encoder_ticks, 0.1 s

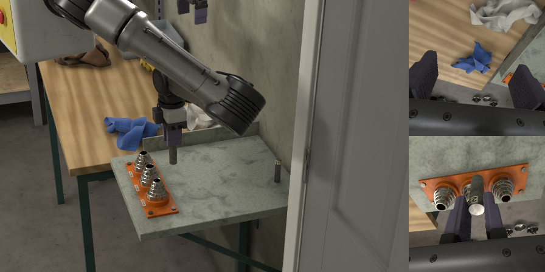R joints 49 43 -98 127 43 -81 102, 280 -146 160, 1 0 -100, -20 -98 0, 20. L joints 62 40 -63 92 69 -98 46, 562 239 329, 0 0 -100, 0 -100 0, 94. Torso joints 565. Camera -450 -1513 1057, 45 74 -50, 86 -51 1
2600,2533,931,3492,2536,1123,3209,20,2748,2499,1327,3095,2828,936,2570,94,565

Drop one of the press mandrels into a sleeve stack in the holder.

2572,2488,904,3532,2490,1075,3285,9,2748,2499,1327,3095,2827,936,2570,94,565
